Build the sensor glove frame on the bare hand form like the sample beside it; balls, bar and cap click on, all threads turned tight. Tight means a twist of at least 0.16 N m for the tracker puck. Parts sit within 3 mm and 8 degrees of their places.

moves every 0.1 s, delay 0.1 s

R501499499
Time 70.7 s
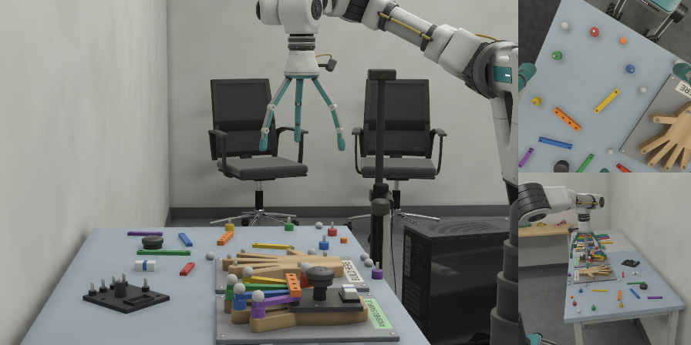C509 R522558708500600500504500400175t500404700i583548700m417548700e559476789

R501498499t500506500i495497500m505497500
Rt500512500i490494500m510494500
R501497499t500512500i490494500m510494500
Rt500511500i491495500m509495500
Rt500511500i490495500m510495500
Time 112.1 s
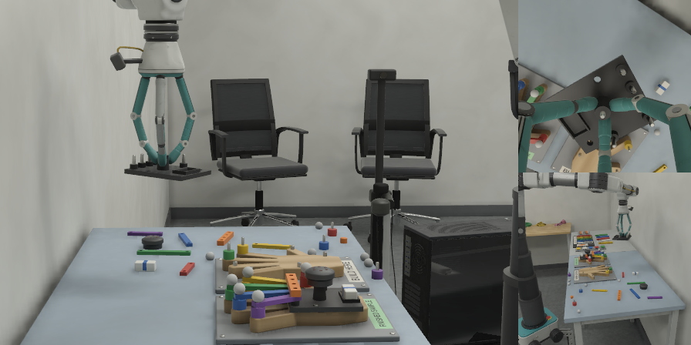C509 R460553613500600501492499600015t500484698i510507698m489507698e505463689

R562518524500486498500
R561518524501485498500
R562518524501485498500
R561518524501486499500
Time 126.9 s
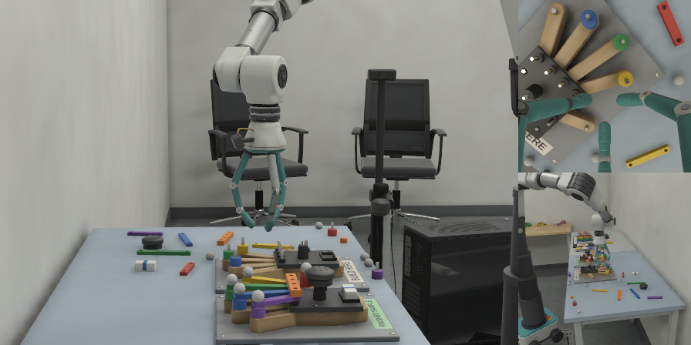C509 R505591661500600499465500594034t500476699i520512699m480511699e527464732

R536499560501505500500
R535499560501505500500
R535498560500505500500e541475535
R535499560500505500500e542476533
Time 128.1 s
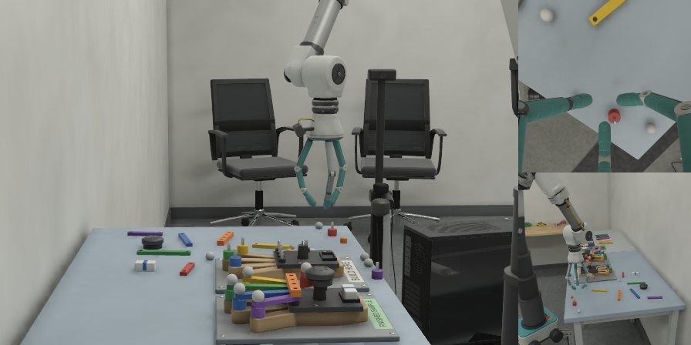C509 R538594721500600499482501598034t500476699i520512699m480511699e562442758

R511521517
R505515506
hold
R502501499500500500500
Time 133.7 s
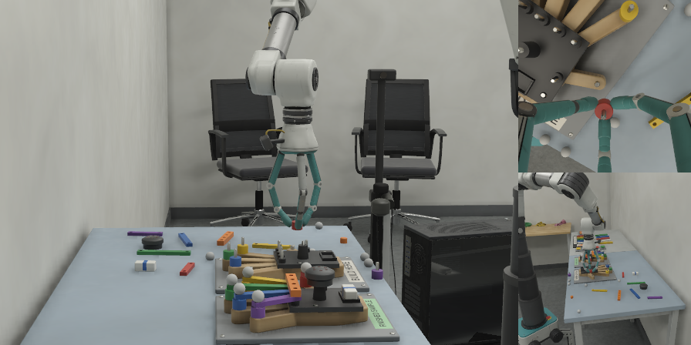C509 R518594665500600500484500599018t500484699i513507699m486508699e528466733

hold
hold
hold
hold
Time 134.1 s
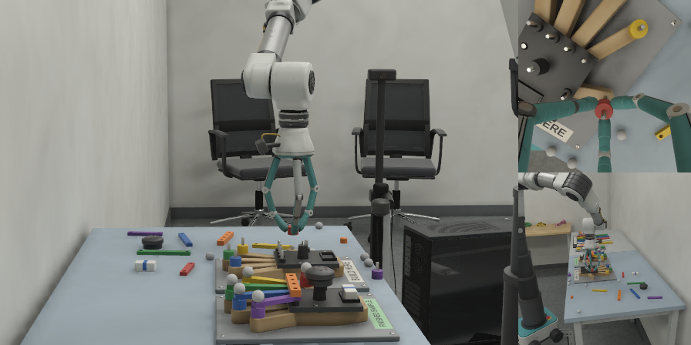C509 R516594662500600500484500599018t500484699i513507699m486508699e527467732

hold
hold
R501498501
hold
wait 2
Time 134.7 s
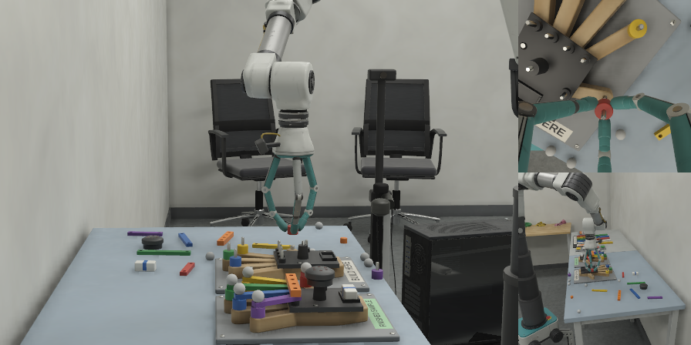C509 R516594663500600500484500599018t500484699i513507699m486508699e527467732

R502505500
R502510500
R502515500e495504494
R502515500e494504492
R501513500
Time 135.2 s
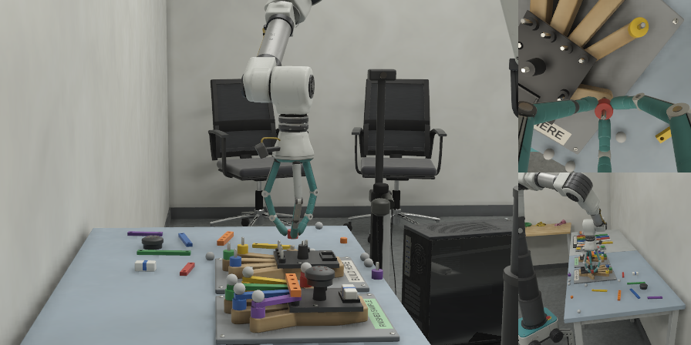C509 R516598663500600500484500599018t500484699i513507699m486508699e525468730

R501509500
R502505500
hold
Rt500505498m505497499
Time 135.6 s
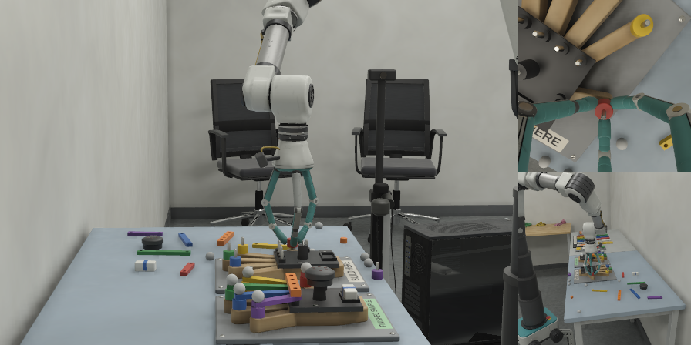C509 R516601663500600500484500599018t500484699i513507699m486508699e524469728

hold
hold
R502502500
R502504500t500503499i495497498m504497498
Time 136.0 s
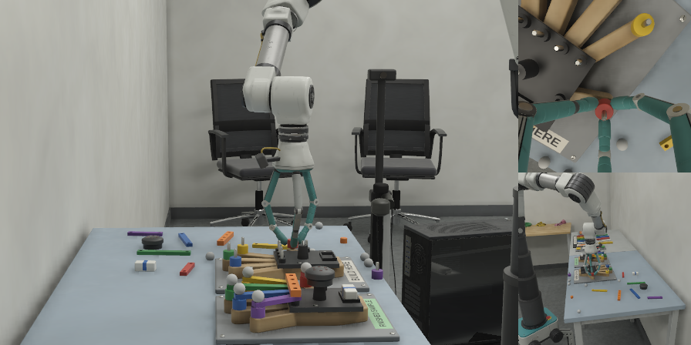C509 R516601663500600500484500599018t500485698i513508699m486508699e524469728

Rt500501500i498499500m501499500
Rt500499500i501500500m499500500
Rt500499500i501501500m499501500
Rt500498500i502501500m498501500
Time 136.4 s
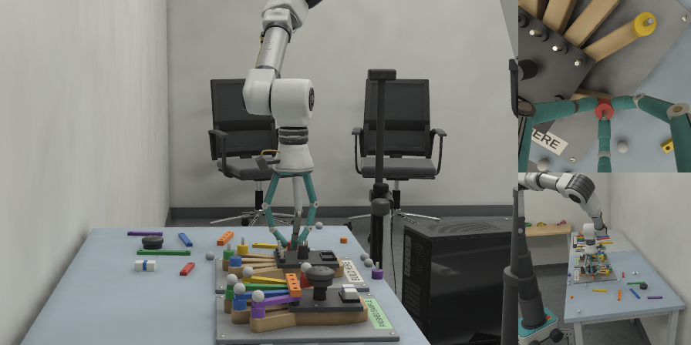C509 R516603663500600500484500599021t500483699i514508699m485508699e524469728

Rt500498500i502501500m498502500
Rt500495500i505503500m495503500
R501499499
Ri504502500
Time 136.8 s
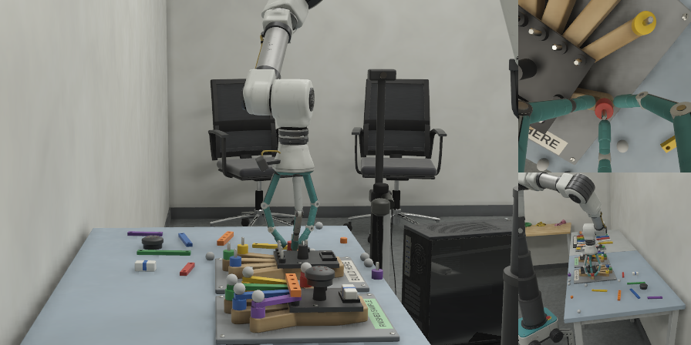C509 R516603663500600500484500599029t500479699i518510699m481511699e524470728

Rt500499501
R501498500t500499501
R500491501500501500500
R498485503500503500500t500498500i501501500m499501500
R490483510500509500500
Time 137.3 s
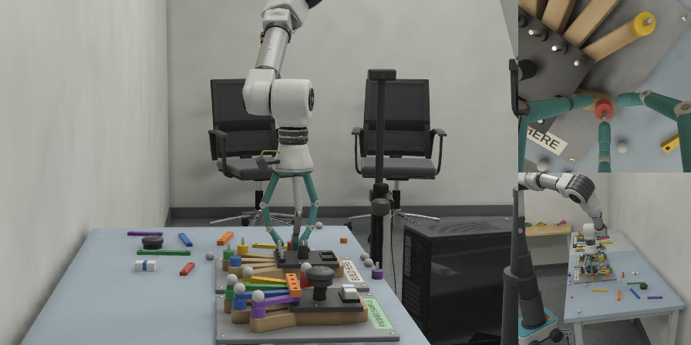C509 R516602663500600500484500599034t500477700i520512699m480512699e525469729

R482486517500515500500t500499500
R473491524500520500500
R469495527500523500500
R468497529500524500500
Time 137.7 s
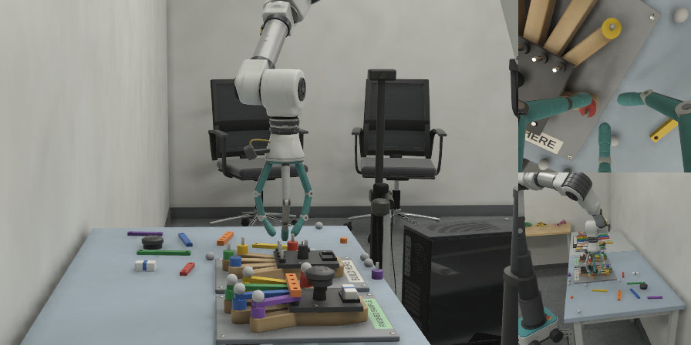C509 R511598667500600500498500600036t500475700i521512699m479513699e527466732

R468498529500524501500
R467498529500524501500
R467498529500524501500
R467498529500525500500
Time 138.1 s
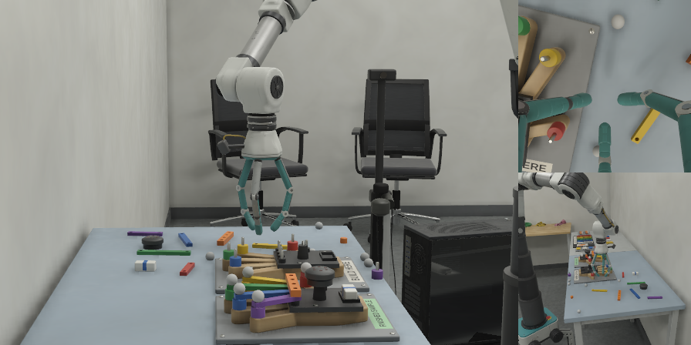C509 R498597678500600500529500596036t500475700i521512699m479513699e530464736

R468499529500525500500
R468499529500525500500
R468498529500524501500
R467498529500524501500
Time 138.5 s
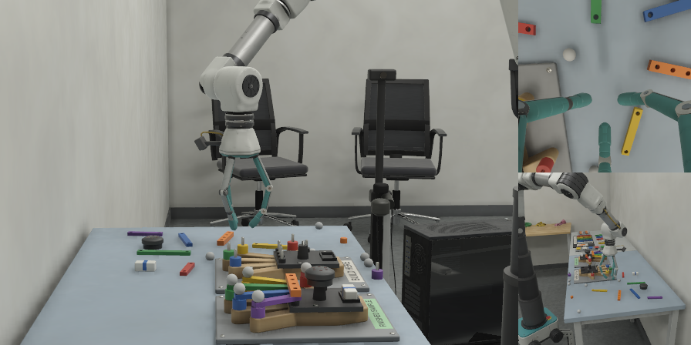C509 R487597688501600500556500583036t500475700i521512699m479513699e531463737

R467498529500524501500
R468499529500525500500
R468499529501525500500
R468499528501525501500
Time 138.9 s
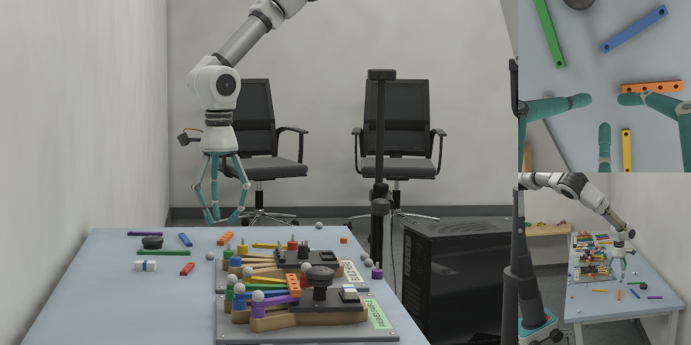C509 R476597697501600499574500567036t500475700i521512699m479513699e530464736

R468499527500524501500
R470501526500523501500
R472503525500521501500
R479507520501516501500
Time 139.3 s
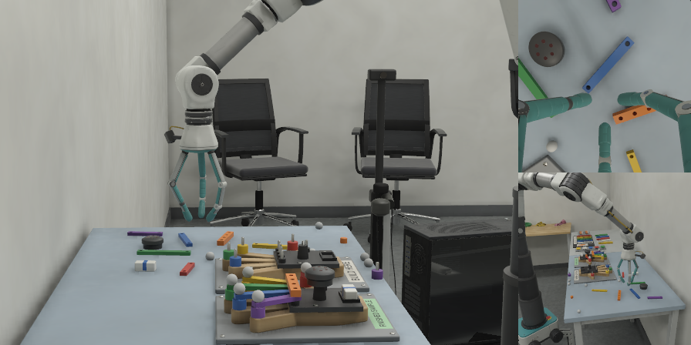C509 R465598706500600500590500543036t500475700i521512699m479513699e528467734

R485509514501512501500e489513485
R493508507
hold
hold
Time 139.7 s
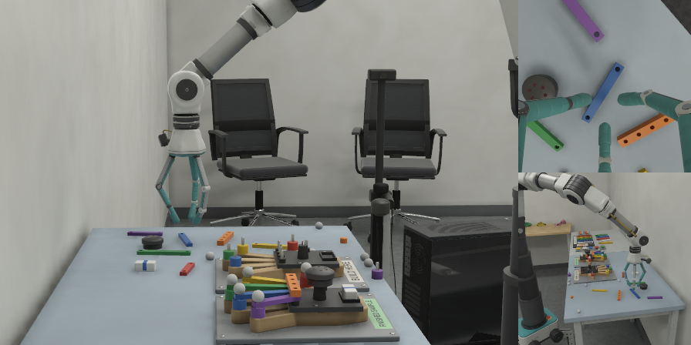C509 R458601712500600500596500528036t500475700i521512699m479513699e526470730

R502498499500500500500
hold
hold
hold
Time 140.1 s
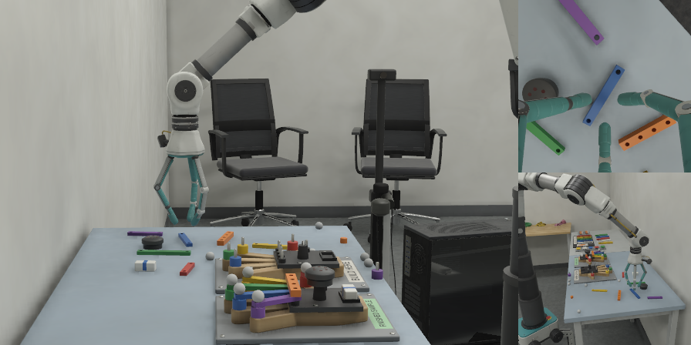C509 R458602712500600500596500527036t500475700i521512699m479513699e525470729

hold
hold
R503497499
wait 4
R502505499
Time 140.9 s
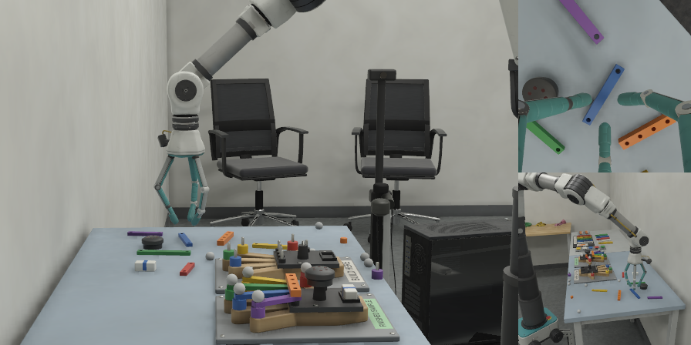C509 R458601712500600500596500528036t500475700i521512699m479513699e525470730

R503511499
R503517499
R503518500
R503518499
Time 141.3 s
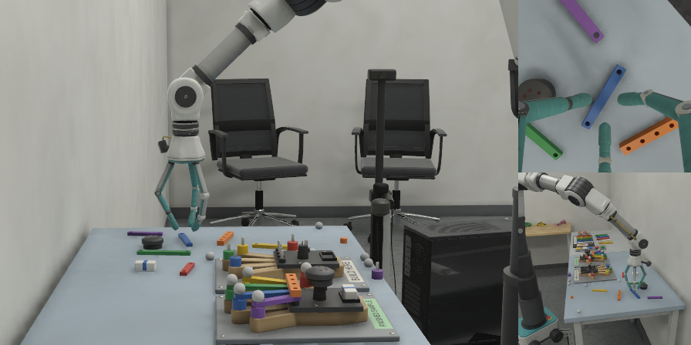C509 R458606712500600500596500527036t500475700i521512699m479513699e525472728

R502516499
R502510499
hold
R502500500
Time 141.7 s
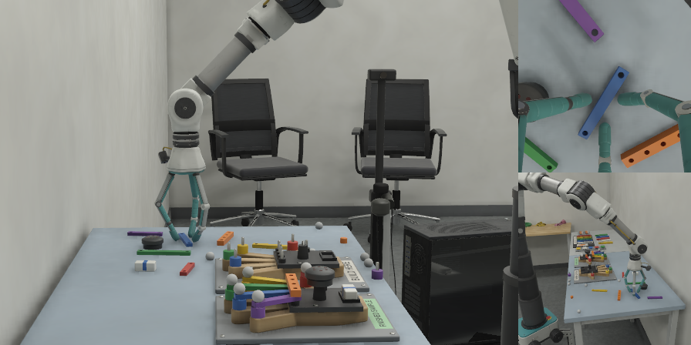C509 R459611712500600500596500528036t500475700i521512699m479513699e524476725

Rt500503500i498498500m502498500
Rt500505500i496497500m504497500
R502498499t500505500
Rt500505500i496498500m504498500
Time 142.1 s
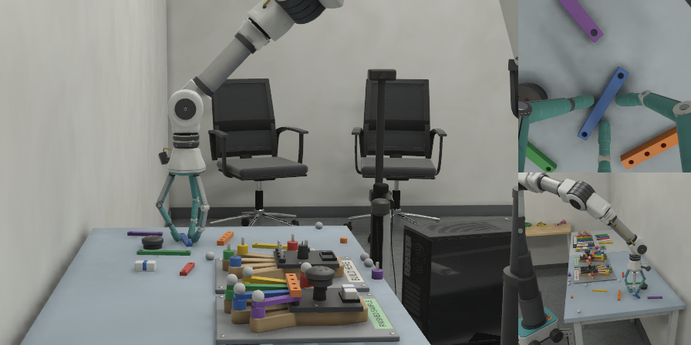C509 R459611712500600500596500528029t500479700i518510699m481510699e524476725

Rt500504500i496498500m504498500
Rt500504499i496498499m504498499
Rt500505498i494497498m506497498
hold
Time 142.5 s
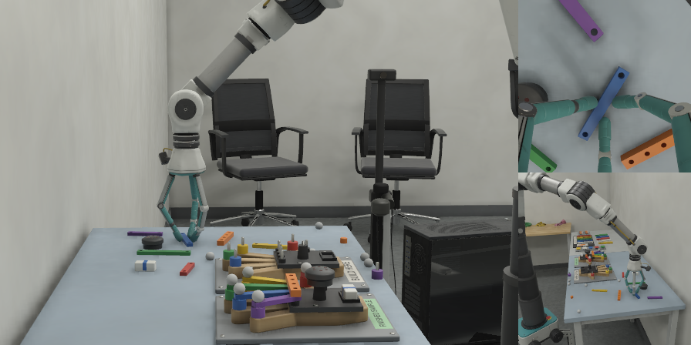C509 R459611712500600500596500528020t500484699i514509699m486509699e524476725

Rt500504499i496497499m504497499
hold
hold
R502489499
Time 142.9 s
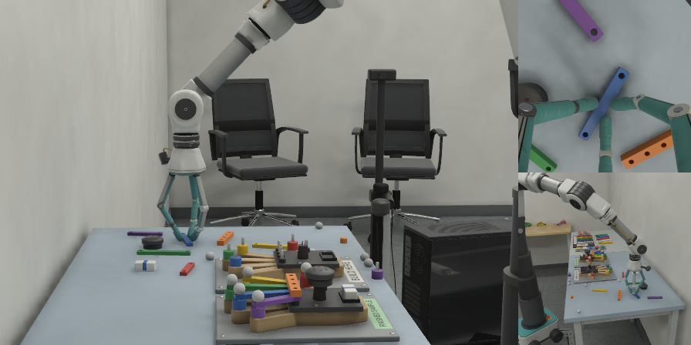C509 R459611712500600500596500528016t500485699i512508699m488508699e524476725

R502479499
R504463496500498500500
R507452491500495500500t500503499i498498499m502498499
R512448480500489500500
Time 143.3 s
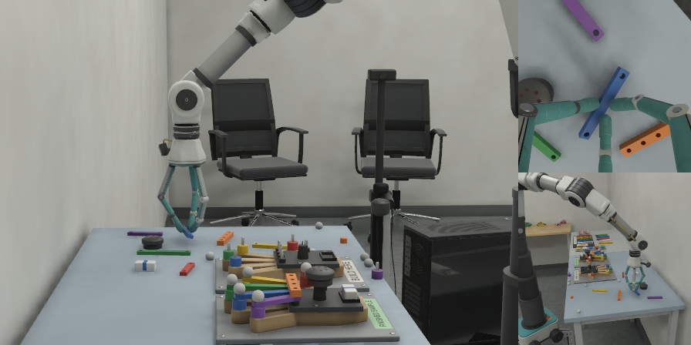C509 R459604711500600500596500529014t500486699i511507698m489507698e525473728

R518452469500483500500
R522465460500479500500
R524478456501476499500
R525489455501476499500
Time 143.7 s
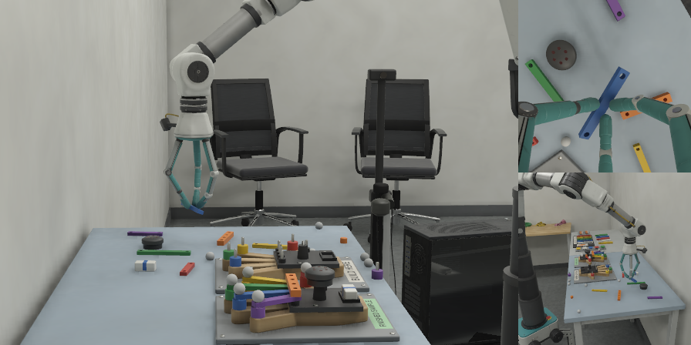C509 R464590701499600500589501546013t500486698i510507698m490507698e529464735

R525495455501475499500
R525498455500475499500
R525498455500475499500
R525499455500476499500
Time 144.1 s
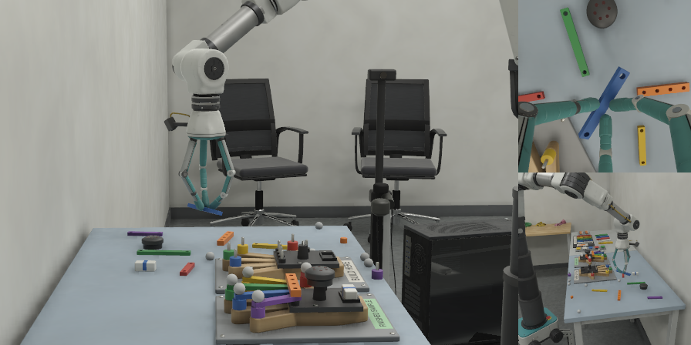C509 R473589685500600501569499572013t500486698i510507698m490507698e528464733

R525498455500476499500
R525498455500476500500
R524498455500475500500e488503485
R525499455500475500500
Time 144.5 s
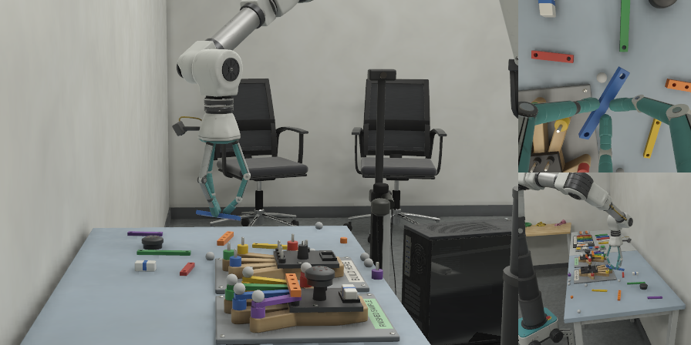C509 R481588670500600501546499589013t500486698i510507698m490507698e524466729

R525499455500475499500
R525499455500476499500
R525498456500476499500
R525498456501476500500
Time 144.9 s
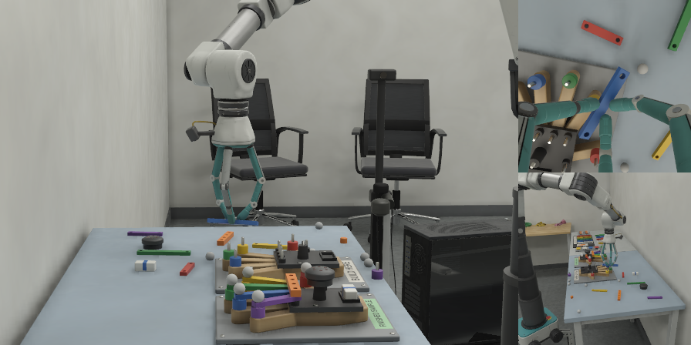C509 R488589657500600501522499597013t500486698i510507698m490507698e521467724

R525499456501475500500
R523500457500477500500
R521501461500479499500
R518503469500483499500
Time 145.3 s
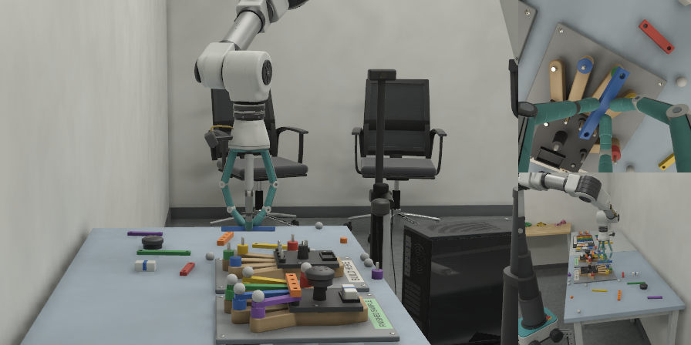C509 R496589640500600502492498600013t500486698i510507698m490507698e515471713

R514505478500487500500
R509504488
R505501494500497500500
hold
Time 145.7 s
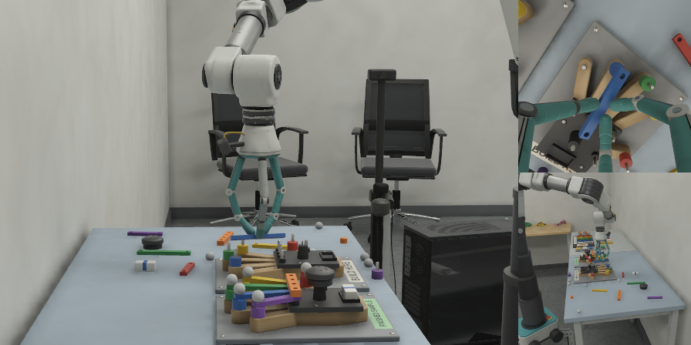C509 R500590635500600502481498598013t500486698i510507698m490507698e513473709

R501499500
R501499500
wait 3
R501499501
hold
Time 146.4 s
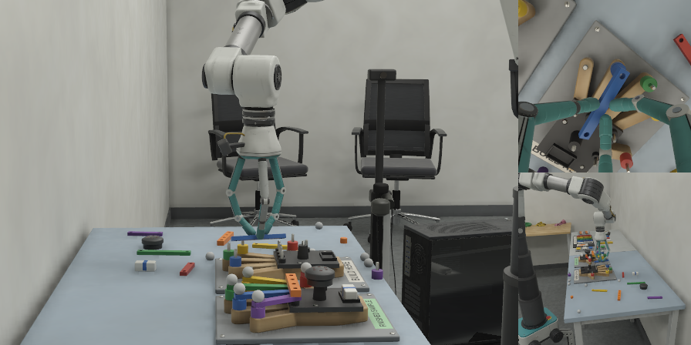C509 R500590635500600502480498598013t500486698i510507698m490507698e513473709

hold
hold
hold
R502504499501500500500e498500495
R502508500502500499500
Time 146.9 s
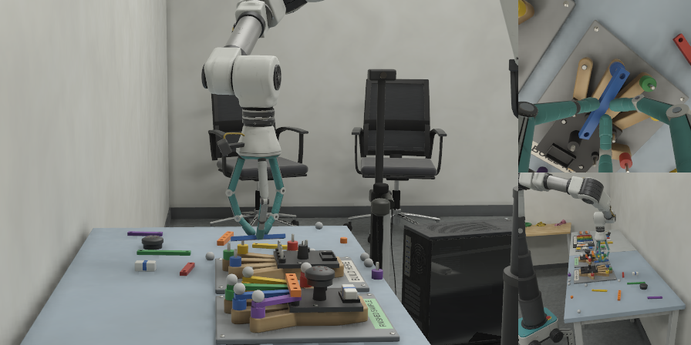C509 R500591635500600502480498598013t500486698i510507698m490507698e513473709

R502511499
R501511499
R502510500
R501508500
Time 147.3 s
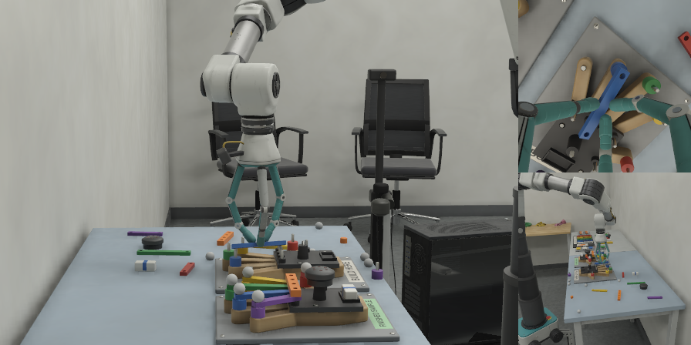C509 R500595635501600504480496598013t500486698i510508698m490508698e512474706

hold
hold
hold
R502500500
hold
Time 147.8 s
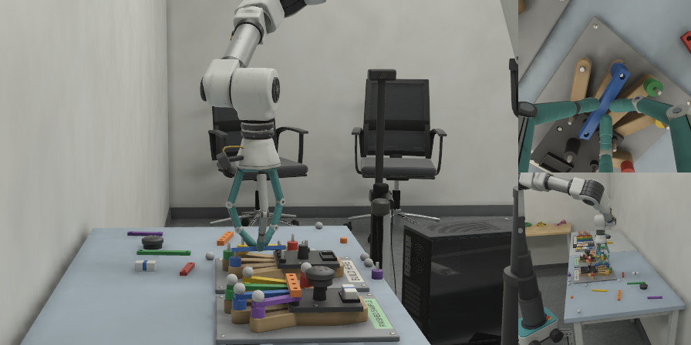C509 R500596635501600504480496598012t500486698i509508698m490508698e512475705

hold
R502502500
R502505500
R502508500
R501510500
Rt500500501i502499501m498499501
Rt500495501i507501502m493501502
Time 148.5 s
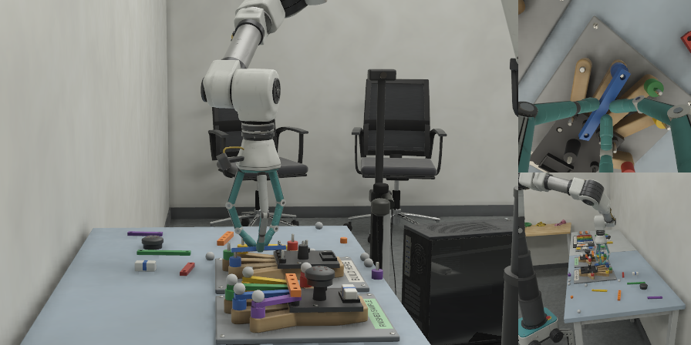C509 R500597635501600504480496598012t500486698i508508697m491508697e512475705

Rt500492500i510503502m490503502
R502500500t500493500i510503502m491504502
Rm495502501
R502497500t500499500i502501500m499501500
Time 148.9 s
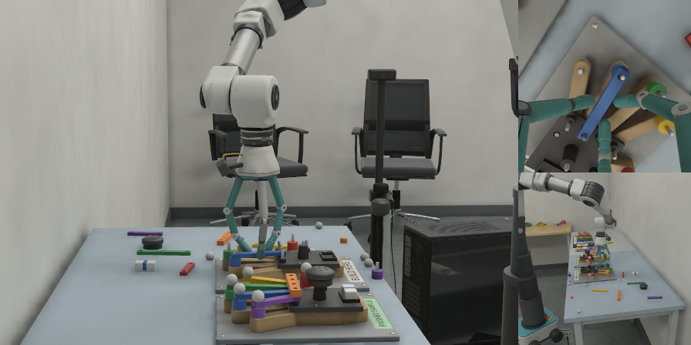C509 R500599635501600504480496598031t500478699i519511699m481511700e512476704

R501491500
R499484502t500499500i501501500m499501500
R490479511500501500500m498501500
R479479522500503500500
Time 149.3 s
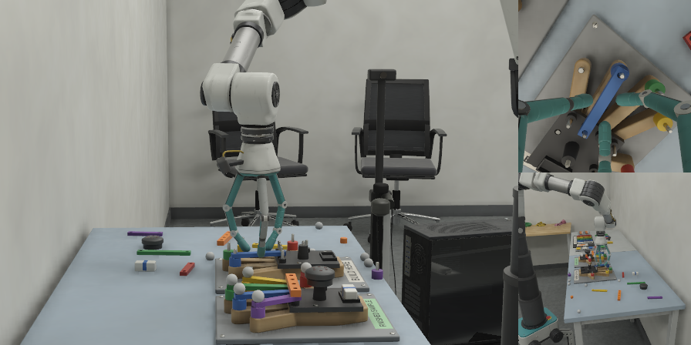C509 R499597635501600504480496598034t500477699i520511699m480512699e512474706

R467484533500504500500t500499500
R460490541499505501500
R456495545499506501500
R455498547499507501500
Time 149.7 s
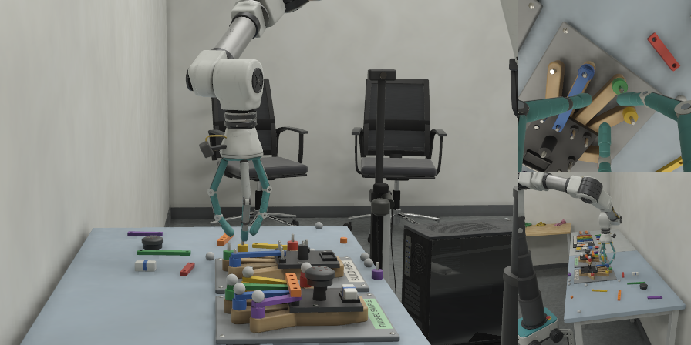C509 R488592646501600504485497599036t500476699i521512699m479512699e516471715

R454498546499507501500
R454498546499506501500
R454498546499506501500e504499507
R454499546499506501500e502501503
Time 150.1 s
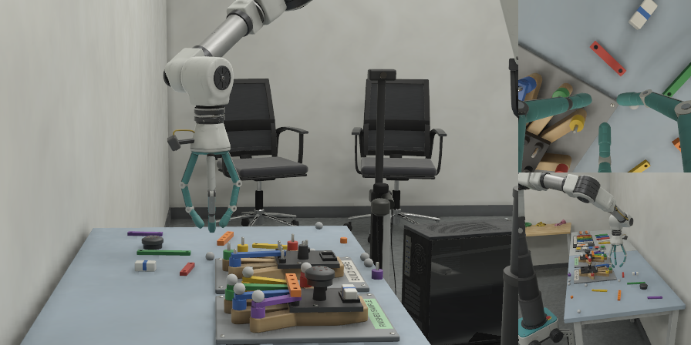C509 R474592660501600502492498600036t500476699i521512699m479512699e518470719

R454500546499506501500e501503500
R456503545499506501500e498507495
R461510540499505501500
R468518533499504501500
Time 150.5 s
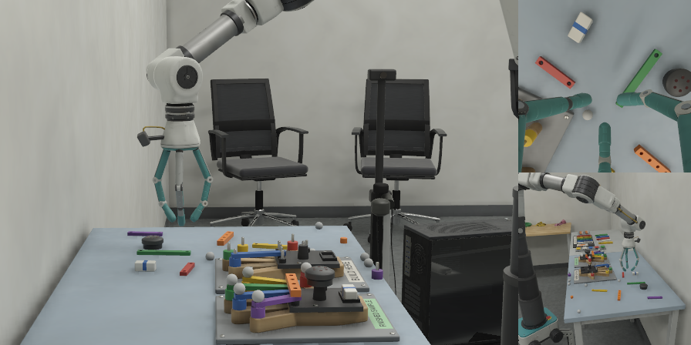C509 R456593677501600501500499600036t500476699i521512699m479512699e518471718

R480523521500503501500
R490522511
R498514503
hold
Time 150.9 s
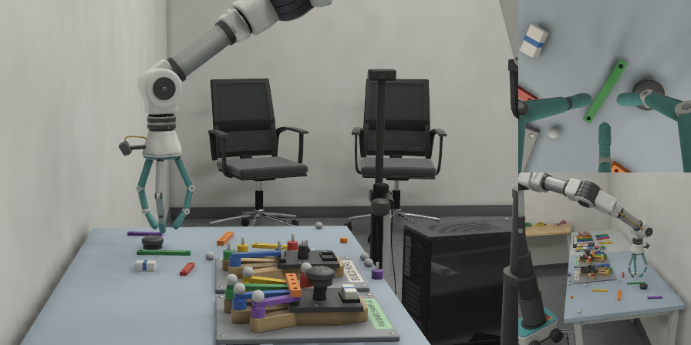C509 R449600684501600500503500600036t500475699i521512699m479512699e517476715

R502500499500500501500
hold
hold
hold
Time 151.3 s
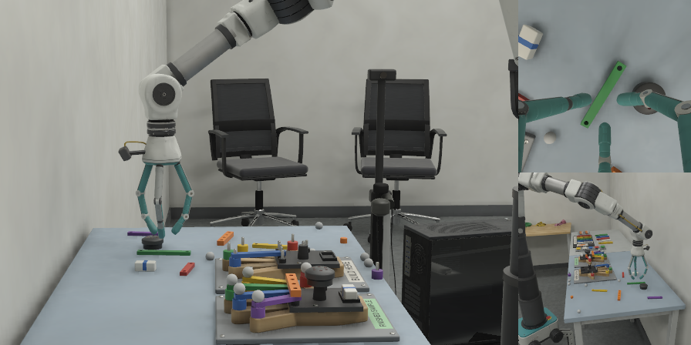C509 R449601684500600500503500600036t500476699i521512699m479512699e517477714

hold
hold
R502497499
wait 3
R502505500
R503512500
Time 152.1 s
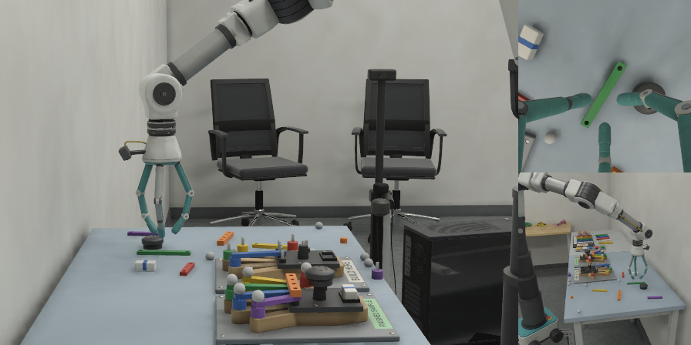C509 R449602684500600500503500600036t500476699i521512699m479512699e517477714

R503518499
R503519500
R502518499
R503516500
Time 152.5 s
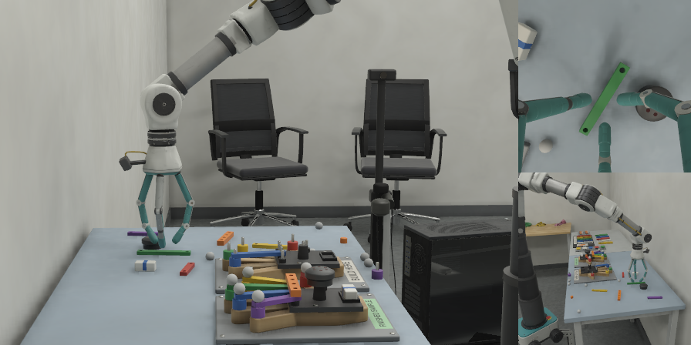C509 R449607684501600500503500600036t500476699i521512699m479512699e516480712

R502510500
hold
hold
Rt500502500i498499500m502498500
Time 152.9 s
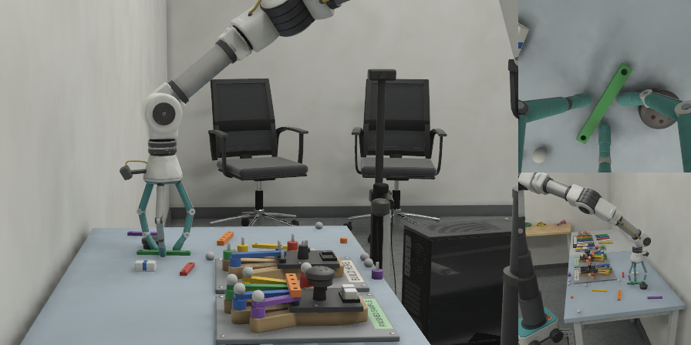C509 R449611684501600500503500600036t500476699i521512699m479512699e516484709

Rt500504500i496498500m504497500
Rt500504500i496498500
Rt500504500i496498500m504498500
Rt500504500i496498500m504498500
Rt500504500
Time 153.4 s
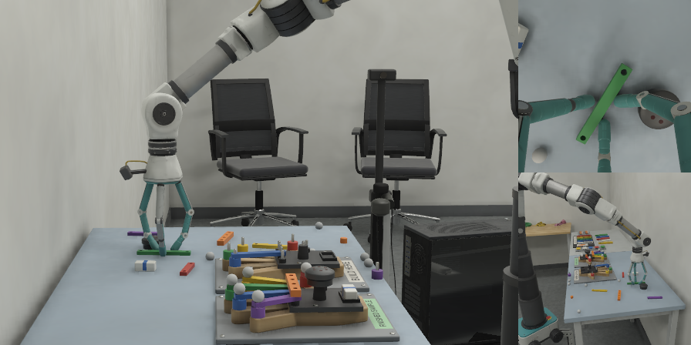C509 R449611684500600500503500600026t500480699i516509699m483509699e516484709

Rt500504499i495497498m505497498
Rt500504499i495497498m505497498
Rm505497499
hold
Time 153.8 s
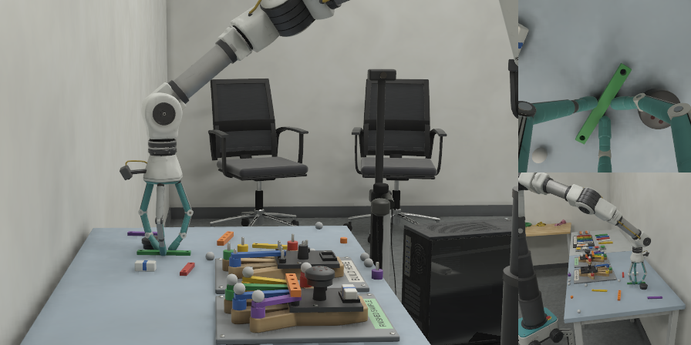C509 R449611684500600500503500600017t500484699i512508698m488508698e516484709

hold
Rt500504499i497497500
hold
hold
hold
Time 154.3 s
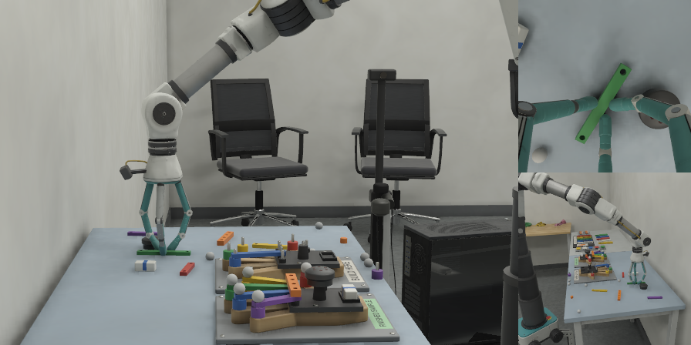C509 R449611684500600500503500600015t500484699i510507699m489507699e516484709

R502490499
R503480498
R507464495
R514454490
